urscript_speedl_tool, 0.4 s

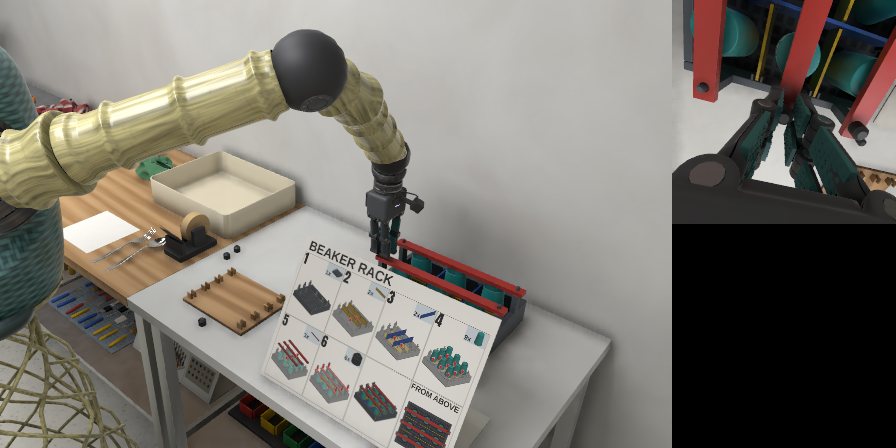R 126 788 1264, 0 100 0, -65 0 -76, 13. Camera 926, 1 50 87, 100 -2 0

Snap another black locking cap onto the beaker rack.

speedl(in_tool([0.000, 0.001, 0.031, 0.00, 0.00, 0.00]), a=5)
rq_move(254)
